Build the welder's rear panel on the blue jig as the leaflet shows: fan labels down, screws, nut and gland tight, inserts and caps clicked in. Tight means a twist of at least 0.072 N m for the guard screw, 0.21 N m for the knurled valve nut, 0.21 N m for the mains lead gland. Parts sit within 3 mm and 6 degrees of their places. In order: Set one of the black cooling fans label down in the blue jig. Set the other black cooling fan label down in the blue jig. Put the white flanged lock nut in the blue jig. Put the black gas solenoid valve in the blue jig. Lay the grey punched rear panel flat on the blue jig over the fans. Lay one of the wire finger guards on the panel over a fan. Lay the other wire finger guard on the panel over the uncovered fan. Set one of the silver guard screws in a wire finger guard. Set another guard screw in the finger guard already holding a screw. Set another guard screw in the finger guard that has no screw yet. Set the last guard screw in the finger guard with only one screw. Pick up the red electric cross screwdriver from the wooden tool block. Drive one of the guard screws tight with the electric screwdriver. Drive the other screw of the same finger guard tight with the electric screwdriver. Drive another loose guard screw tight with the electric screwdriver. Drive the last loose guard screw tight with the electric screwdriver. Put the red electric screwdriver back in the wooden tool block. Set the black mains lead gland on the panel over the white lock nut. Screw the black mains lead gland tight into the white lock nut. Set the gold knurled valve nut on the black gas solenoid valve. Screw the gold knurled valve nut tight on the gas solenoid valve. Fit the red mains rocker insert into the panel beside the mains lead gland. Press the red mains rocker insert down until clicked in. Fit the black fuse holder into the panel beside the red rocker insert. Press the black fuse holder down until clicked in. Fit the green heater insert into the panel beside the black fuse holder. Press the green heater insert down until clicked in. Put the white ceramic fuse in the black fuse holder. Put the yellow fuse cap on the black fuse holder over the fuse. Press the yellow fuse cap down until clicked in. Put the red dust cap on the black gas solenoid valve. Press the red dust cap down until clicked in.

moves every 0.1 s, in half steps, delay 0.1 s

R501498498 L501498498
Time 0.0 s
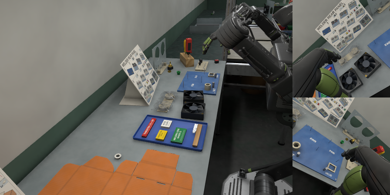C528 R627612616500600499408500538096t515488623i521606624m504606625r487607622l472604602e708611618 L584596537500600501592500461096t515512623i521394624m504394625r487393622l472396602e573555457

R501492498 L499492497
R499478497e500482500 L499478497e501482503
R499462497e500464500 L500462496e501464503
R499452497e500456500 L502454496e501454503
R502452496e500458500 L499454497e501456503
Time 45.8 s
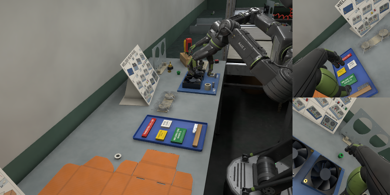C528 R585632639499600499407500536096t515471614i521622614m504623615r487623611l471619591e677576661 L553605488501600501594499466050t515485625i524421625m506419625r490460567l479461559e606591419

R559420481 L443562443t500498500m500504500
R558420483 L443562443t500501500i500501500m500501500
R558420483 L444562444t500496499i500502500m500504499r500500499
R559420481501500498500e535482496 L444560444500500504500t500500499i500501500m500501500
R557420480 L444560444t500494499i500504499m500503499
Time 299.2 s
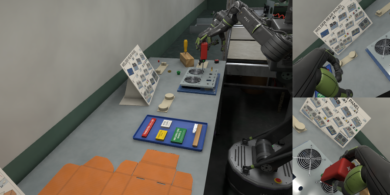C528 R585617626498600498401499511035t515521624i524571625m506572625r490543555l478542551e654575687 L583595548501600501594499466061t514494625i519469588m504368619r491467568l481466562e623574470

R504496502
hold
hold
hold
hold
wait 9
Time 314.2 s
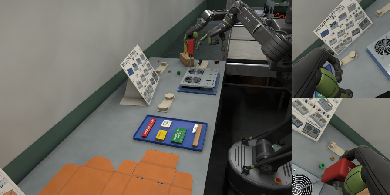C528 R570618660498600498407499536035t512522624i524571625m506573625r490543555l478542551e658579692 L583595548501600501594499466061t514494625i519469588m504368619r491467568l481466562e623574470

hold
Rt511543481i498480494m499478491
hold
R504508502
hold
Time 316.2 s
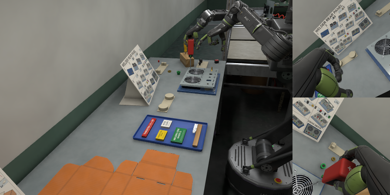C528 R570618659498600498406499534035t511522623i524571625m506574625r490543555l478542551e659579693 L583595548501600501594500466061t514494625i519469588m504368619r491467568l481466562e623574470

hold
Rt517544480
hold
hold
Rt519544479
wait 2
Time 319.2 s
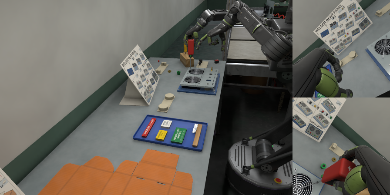C528 R570618659498600498405499530035t513522624i525571625m505573625r490543555l478542551e659579693 L583595548501600501594499466061t514494625i519469588m504368619r491467568l481466562e623574470

R503494503500496500500
R504492502
R504490502t515545479i496477492m500479491
hold
hold
hold
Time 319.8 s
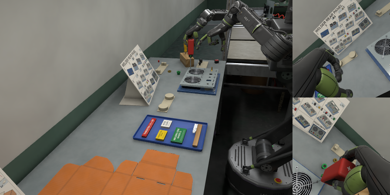C528 R570618660499600497403500525035t515521624i523571625m505573625r490543555l478542551e660580694 L583595549501600501594499466061t514494625i519469588m504368619r491467568l481466562e623574470

R502488501
R502486501
hold
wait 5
R503486499
R503484499
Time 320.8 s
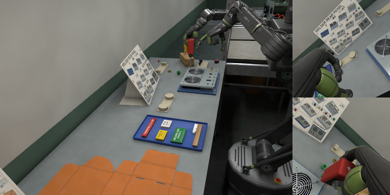C528 R570618660499600497403500525035t515521624i523571625m505573625r490543555l478542551e660580694 L583595549501600501594499466061t514494625i519469588m504368619r491467568l481466562e623574470

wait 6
R502486501
R502484501
hold
hold
hold
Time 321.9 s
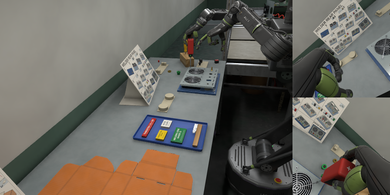C528 R569617660499600497403500525035t515521624i523571625m505573625r490543555l478542551e659580693 L583595549501600501594499466061t514494625i519469588m504368619r491467568l481466562e623574470

hold
Rt505543481i499478493m501478491
hold
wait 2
R503508499
R499508502
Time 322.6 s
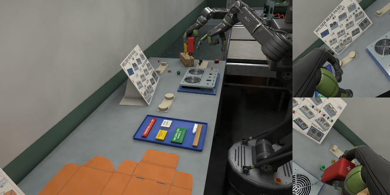C528 R569615660498600497404499526035t514521624i525571625m507573625r490543555l478542551e659579693 L583595548501600501594500466061t514494625i519469588m504368619r491467568l481466562e623574470

R501506503
hold
hold
hold
hold
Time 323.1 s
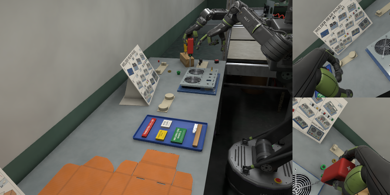C528 R569617660499600497404499527035t514521624i525571625m507573625r490543555l478542551e659579693 L583595549501600501594499466061t514494625i519469588m504368619r491467568l481466562e623574470

hold
R502496501500498500500
hold
hold
R504490500t508543481
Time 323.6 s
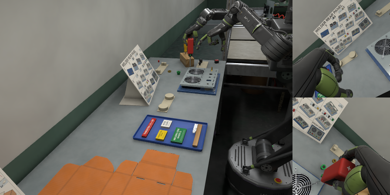C528 R569617660499600498403499526035t514521624i525571625m507573625r490543555l478542551e659579693 L583595549501600501594499466061t514494625i519469588m504368619r491467568l481466562e623574470

R504482502500502500500
R504474511500508500500e502484496
R504472524500514500500e503480497
R508476541500524500500
R509482552500532500500
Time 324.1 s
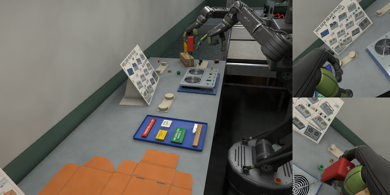C528 R569613662499600498405499531035t516521624i525571625m507572625r490543555l478542551e660577693 L583595548501600501594499466061t514494625i519469588m504368619r491467568l481466562e623574470

R510486560500536500500
R509490561502536501500
R508492559502536501500
R508492559501536498500
R509492557501536498500
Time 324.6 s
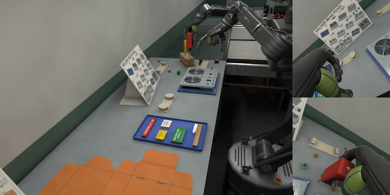C528 R571610677498600498420499559035t516521624i525571625m507572625r490543555l478542551e662575694 L583595549501600501594499466061t514494625i519469588m504368619r491467568l481466562e623574470

R509492557500536500500e498490495
R509492557500536500500e498490495
R508492559502536501500e494494493
R508494559502536501500
R508494559501536498500
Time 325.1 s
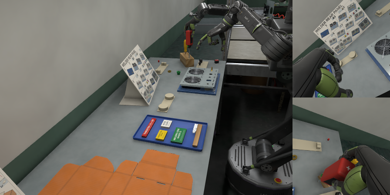C528 R573609693498600499444500583035t516521624i525571625m507572625r490543555l478542551e661573693 L583595549501600501594499466061t514494625i519469588m504368619r491467568l481466562e623574470

R508492559501536498500
R509494557500536500500
R509496557500536500500
R509500557502534501500
R508510541502526501500t504544481m498479492
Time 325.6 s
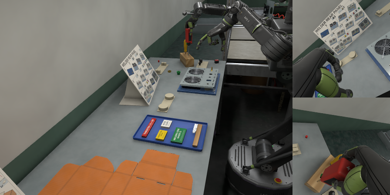C528 R575609709499600499475500597035t516521624i525571625m507572625r490543555l478542551e658574690 L583595549501600501594499466061t514494625i519469588m504368619r491467568l481466562e623575470

R507516527500518500500
R503508512
R503500503
R503496499502500501500
hold
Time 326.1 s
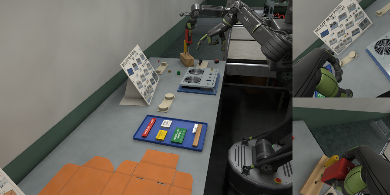C528 R576612716499600500488500599035t515521624i525571625m506572625r490543555l478542551e656575689 L583595549501600501594499466061t514494625i519469588m504368619r491467568l481466562e623575470

hold
R502504495
R503514493501500503500
R502516495e503504503
R503512497e497502501
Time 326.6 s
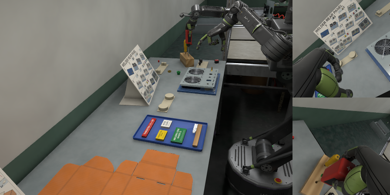C528 R576614715498600501488499599035t515521624i525571625m506572625r490543555l478542551e656576689 L583595549501600501594499466061t514494625i519469588m504368619r491467568l481466562e623575470

R503504499500500500500e496502498
Re495504498
hold
hold
hold
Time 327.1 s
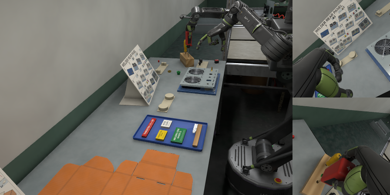C528 R576616715498600501489499599035t515521624i525571625m506572625r490543555l478542551e656577690 L583595549501600501594499466061t514494625i519469588m504368619r491467568l481466562e623574470

hold
hold
R503496497
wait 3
R503512499
R503530499
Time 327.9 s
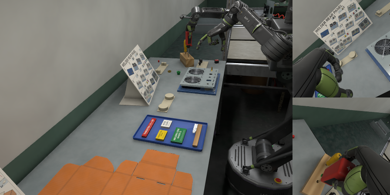C528 R576616714498600501489499599035t515521624i525571625m506572625r490543555l478542551e656577690 L583595549501600501594499466061t514494625i519469588m504368619r491467568l481466562e623574470

R503544499
R504548500e502518505
R503546499
R503534499
R503516499
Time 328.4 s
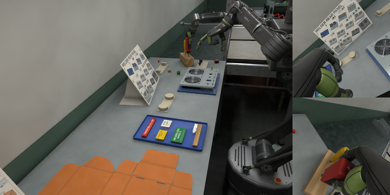C528 R576629714498600501489499599035t515521624i525571625m506572625r490543555l478542551e657582691 L583595549501600501594499466061t514494625i519469588m504368619r491467568l481466562e623575470

hold
hold
R503500499t501524494i498489498m500489497
Rt501500500i500499500m500499500
Rt500498500i500502500m500502500
Rt500497500i500504500m500504500
